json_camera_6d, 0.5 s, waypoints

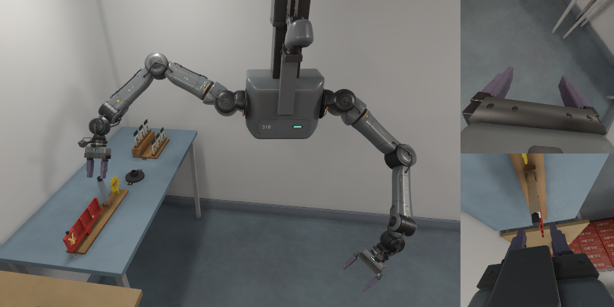R -575 93 1266, -7 100 0, 99 7 -14, 50. L 511 507 1204, -64 75 16, -54 -59 60, 94. Base. Camera 1718, -2 -85 -53
{"right": {"position": [-0.575, 0.093, 1.266], "rotation": [0.136, 0.009, 0.991, 0.988, 0.068, -0.136], "gripper": 0.050}, "left": {"position": [0.511, 0.507, 1.204], "rotation": [-0.547, -0.295, -0.783, -0.540, -0.591, 0.600], "gripper": 0.094}, "base": [0.000, 0.000, 0.000]}

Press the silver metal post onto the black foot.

{"right": {"position": [-0.573, 0.149, 1.301], "rotation": [0.146, 0.008, 0.989, 0.987, 0.066, -0.147], "gripper": 0.050}, "left": {"position": [0.511, 0.507, 1.205], "rotation": [-0.547, -0.295, -0.783, -0.540, -0.591, 0.600], "gripper": 0.094}, "base": [0.000, 0.000, 0.000]}
